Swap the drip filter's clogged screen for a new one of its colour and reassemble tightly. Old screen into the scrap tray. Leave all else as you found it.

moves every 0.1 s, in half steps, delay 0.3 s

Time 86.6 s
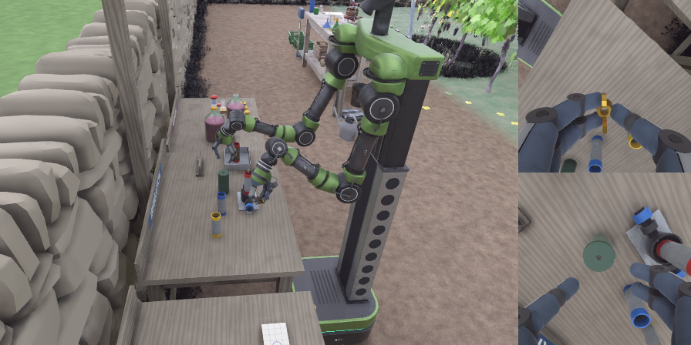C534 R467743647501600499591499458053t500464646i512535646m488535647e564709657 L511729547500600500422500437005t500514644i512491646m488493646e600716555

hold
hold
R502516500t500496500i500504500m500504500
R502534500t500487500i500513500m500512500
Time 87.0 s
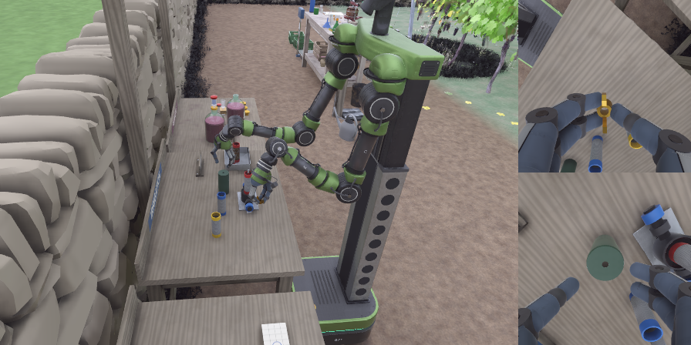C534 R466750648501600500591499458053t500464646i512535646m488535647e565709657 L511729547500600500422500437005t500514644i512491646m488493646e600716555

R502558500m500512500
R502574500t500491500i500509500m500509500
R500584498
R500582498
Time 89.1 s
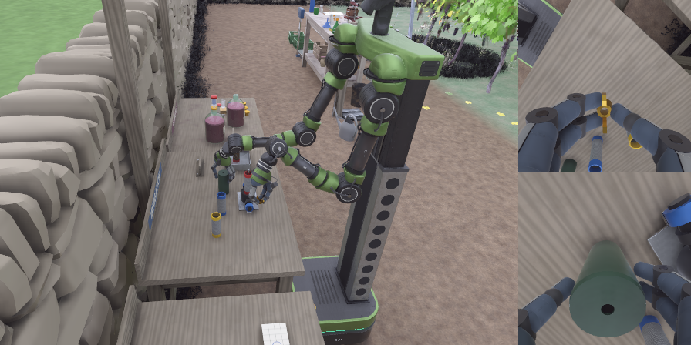C534 R465773647500600500591500458060t500461646i512538647m488538647e566710657 L511729547500600500422500437005t500514644i512491646m488493646e600716555

Rt500501500i500499500m500499500
Rt500509498i500494499m500494499
Rt500518495i500487497m500487497
R502496500t500523493i500482496m500482496
R502482500
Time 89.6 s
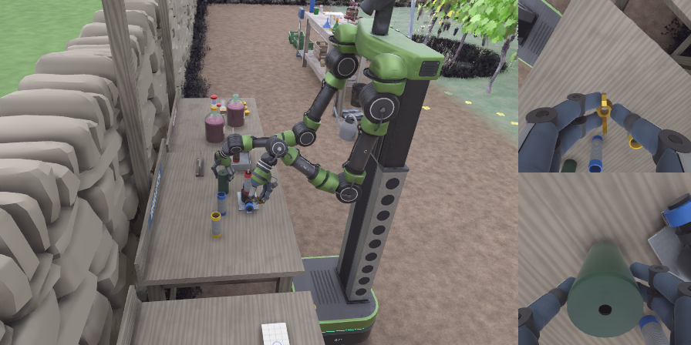C534 R465773647500600500591500458052t500465646i512534647m488534647e566710657 L511729547500600500422500437005t500514644i512491646m488493646e600716555

R502462500i500481496m500481496
R502436500
R502412500
R502388500
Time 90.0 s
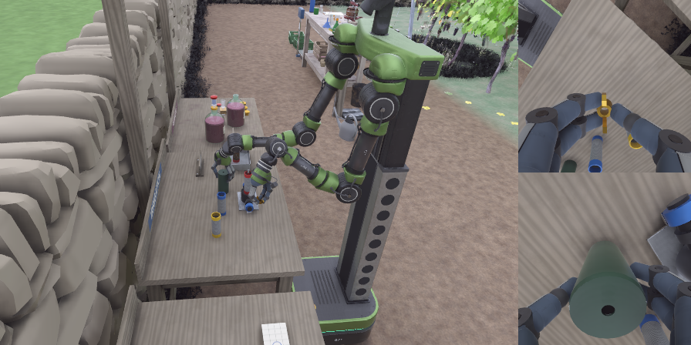C534 R465771647500600500591500458049t500467645i512534647m488533647e566710657 L511729547500600500422500437005t500514644i512491646m488493646e600716555

R502372500502498500500
R502364500502494500500
R504364500500490500500
R508364497500486498500
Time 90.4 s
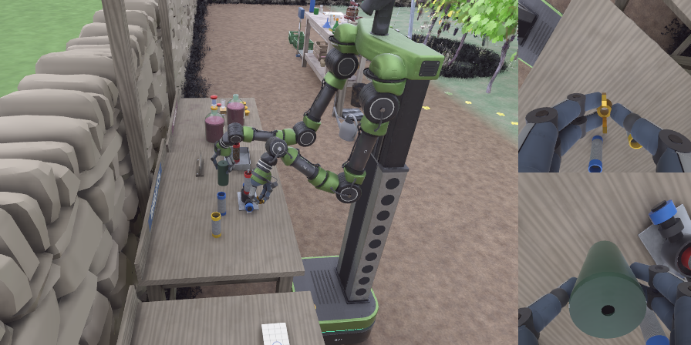C534 R465756647500600500591500458049t500467645i512534647m488533647e566710657 L511729547500600500422500437005t500514644i512491646m488493646e600716555

R516368495500484498500
R544392478500482498500
R574422459500482500500
R601458442500484500500
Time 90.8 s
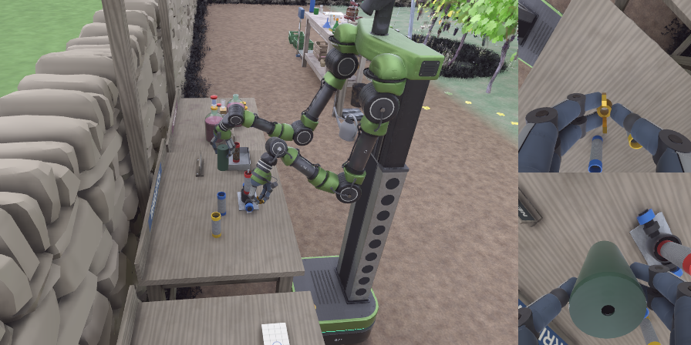C534 R466732647500600500593500464049t500467645i512534647m488533647e562708656 L511729547500600500422500437005t500514644i512491646m488493646e600716555

R613482437500486500500
R613496437500490498500
R603502444500492498500
R582502456 Li500513494
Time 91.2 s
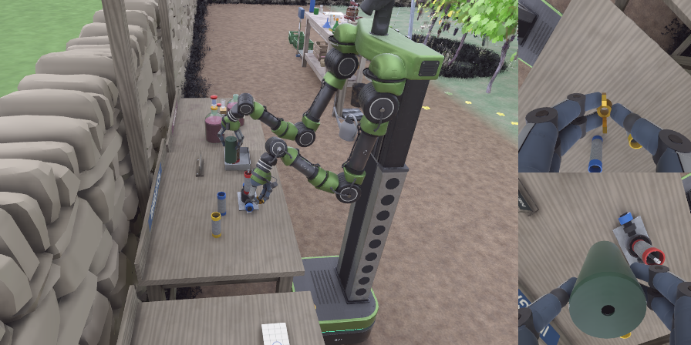C534 R478719640499600500596501474049t500467645i512534647m488533647e565709655 L511729547500600500422500437005t500514644i512491646m488493646e600716555

R559502468
R534502481
hold
R506500497
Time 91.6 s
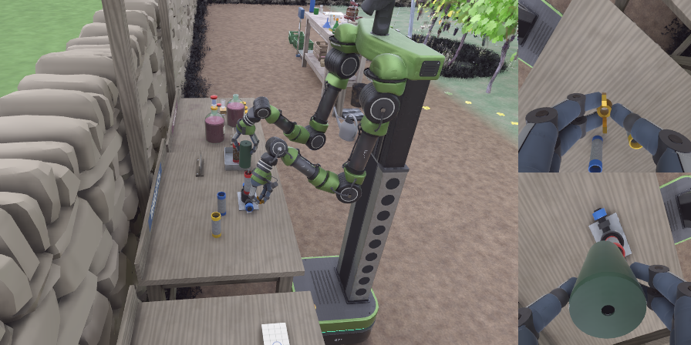C534 R495720630500600500598500478049t500467645i512534647m488533647e577713654 L511729547500600500422500437005t500514644i512491646m488493646e600716555

hold
hold
R502512500500500498500
R502528500
R502540500498500496500
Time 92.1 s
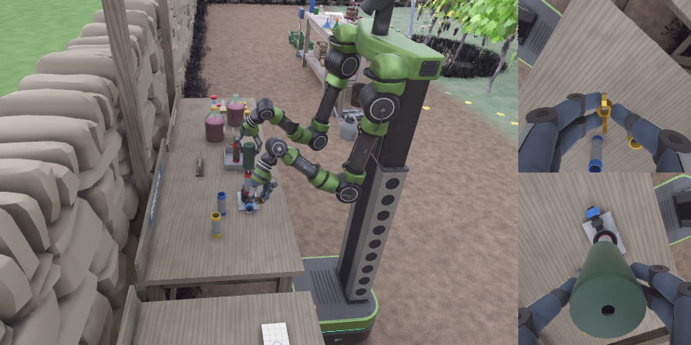C534 R498720629500600500598500478049t500467645i512534647m488533647e579714654 L511729547500600500422500437005t500514644i512491646m488493646e600716555

R504544500
R504556502
R504570502
R502582502
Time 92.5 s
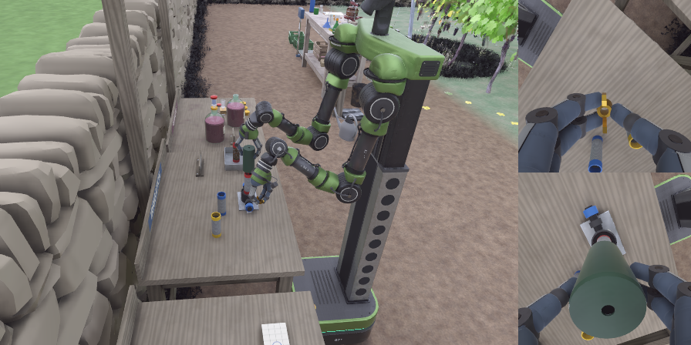C534 R498725628502600499598498478049t500467645i512534647m488533647e581714655 L511729547500600500422500437005t500514644i512491646m488493646e600716555

R502588500
R502590500
R502586500
R502570502
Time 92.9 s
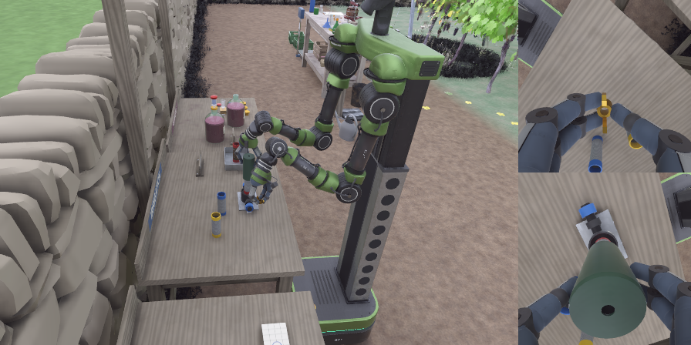C534 R498738628502600499598497478049t500467645i512534647m488533647e586715658 L511729547500600500422500437005t500514644i512491646m488493646e600716555

R502550502
R502534500
R502526500
R502522500
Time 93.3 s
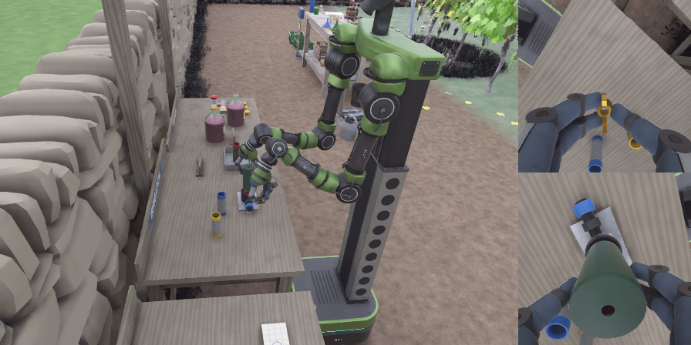C534 R498752628503600499598497478049t500467645i512534647m488533647e590716660 L511729547500600500422500437005t500514644i512491646m488493646e600716555

R502520500
hold
hold
hold
